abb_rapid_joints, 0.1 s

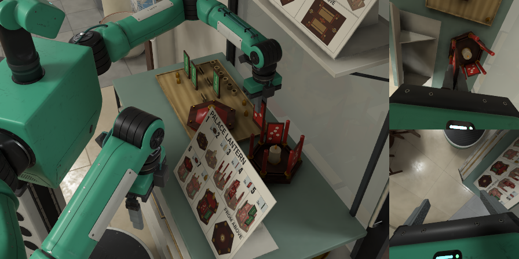R joints 100 47 -66 117 -68 114 -104, 456 -208 1308, 0 0 -100, 0 100 0, 110. L joints 99 59 -97 100 94 -90 -5, 589 356 1125, 0 0 -100, 72 70 0, 5. Torso joints 742. Base. Camera 733 -708 2064, -23 68 -70, 95 31 -2
T_ROB_R: MoveAbsJ [100.1,46.8,-66.1,116.7,-68.4,114.1,-104.0], vmax, fine, tool0;
T_ROB_R: g_MoveTo 110.0;
T_ROB_L: MoveAbsJ [98.9,59.0,-96.9,100.1,94.5,-89.7,-5.0], vmax, fine, tool0;
T_ROB_L: g_MoveTo 5.0;
Set_torso [742.0];
Set_base [0.0,0.0,0.0];

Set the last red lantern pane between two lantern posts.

T_ROB_R: MoveAbsJ [100.2,46.7,-66.1,116.7,-68.3,114.0,-103.9], vmax, fine, tool0;
T_ROB_L: MoveAbsJ [95.2,56.5,-97.4,99.2,91.8,-85.9,-3.1], vmax, fine, tool0;
T_ROB_L: g_MoveTo 0.0;
Set_base [0.1,-0.1,0.0];
